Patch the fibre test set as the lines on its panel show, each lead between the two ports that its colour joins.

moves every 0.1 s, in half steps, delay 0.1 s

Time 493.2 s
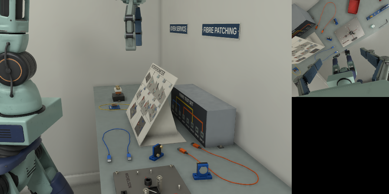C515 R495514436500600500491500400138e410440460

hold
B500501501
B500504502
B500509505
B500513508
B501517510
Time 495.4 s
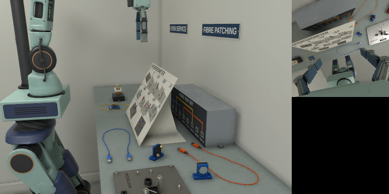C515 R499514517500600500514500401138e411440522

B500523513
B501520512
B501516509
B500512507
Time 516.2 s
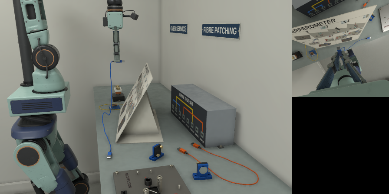C515 R472531533499600501507501400012e387440530

R509498459
R517498434
R523498417498500498500
R525498404
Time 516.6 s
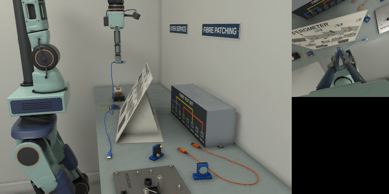C515 R475531522499600501507501400012e390440531

R529498398498498498500
R539502399
R549506404
R560512413498498498500
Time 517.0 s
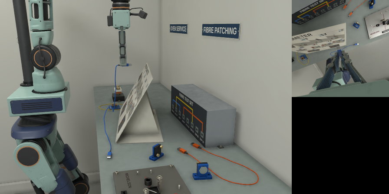C515 R482531500500600501508501400012e401440531

R571518421
R581526434498498498500
R589534448
R593542465498496498500
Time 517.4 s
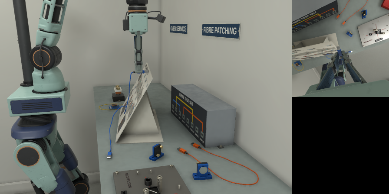C515 R498536484499600501510501400012e424444530

R593550483
R591558506500496498500
R587564524e575546503
R577566541500498498500
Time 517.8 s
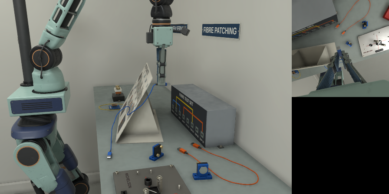C515 R518547481499600500512501401012e445454527

R569568556500498498500
R558572566500496498500
R546574569
R529572575500498500500
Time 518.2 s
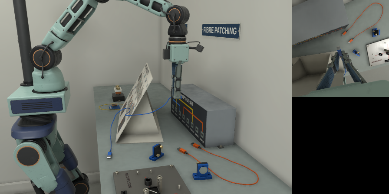C515 R532563493499600500515500401012e457463530

R515570581500498500500
R506566588500496502500
R498560591
R495550595498498504500
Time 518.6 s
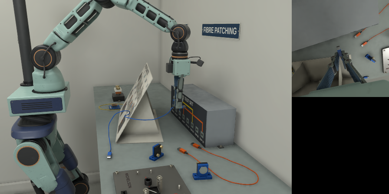C515 R535578511498600500517500401012e462468537

R491542600498496504500
R490538604499496506500e506516554
R492532602501498506500e506520554
R493530593501498506500
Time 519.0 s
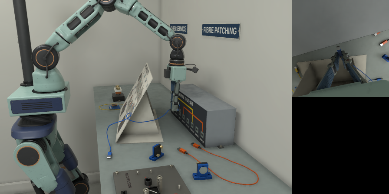C515 R533587533494600498519500402012e464471548

R495526581501498506500
R495520561500498504500
R495514541500498502500
R496506521
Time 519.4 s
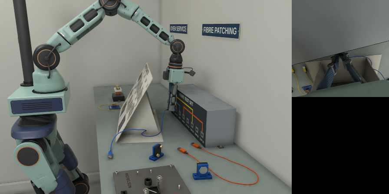C515 R532592549490600498520500402012e465475557

hold
hold
hold
R506510497501500494500
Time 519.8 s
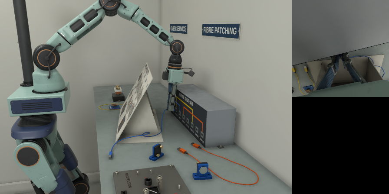C515 R531593551490600498521500402012e465475558

R511520495503500488500
R511522495503500488500
R508518497503500488500
R506512499
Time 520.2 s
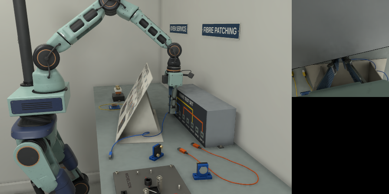C515 R533597550498600500521500402012e465475557

R506502499
R508500501
R510500503
R512500503
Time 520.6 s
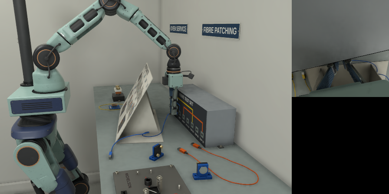C515 R535598550500600500521500402012e465475557

R514500502
R519500504
R523500505
R527500505
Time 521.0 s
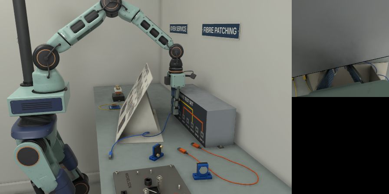C515 R537598551499600500521500402012e466477557

R525500505
R525500505
R523500505
R514500502
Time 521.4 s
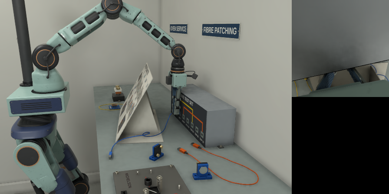C515 R538598551497600500520500402012e468479557

R506500501
R500500500
R496500498
R496500498
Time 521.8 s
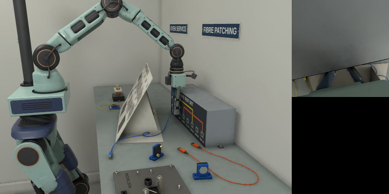C515 R538598551500600500521500402012e467477557

hold
hold
R496500498500500500520
hold
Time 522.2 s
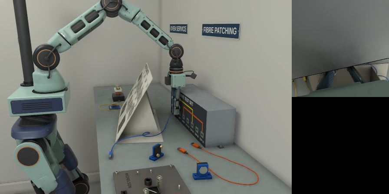C515 R538598551500600500521500402012e466477557

hold
hold
hold
hold
R500492500
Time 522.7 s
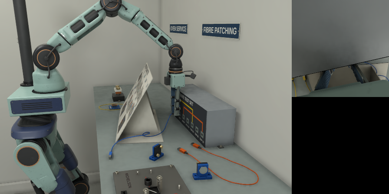C515 R537598550500600500521500402032e466476556

R500476500
R499466492500504500500
R497468478500512500500
R495470454500520500500
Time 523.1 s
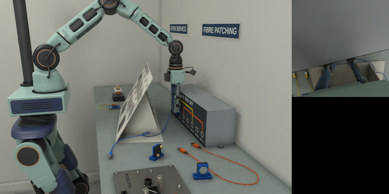C515 R537593549501600500518500402032e464474556

R490468431500526502500
R486464413500532502500
R487464403500534500500
R485468401500536500500e493484473
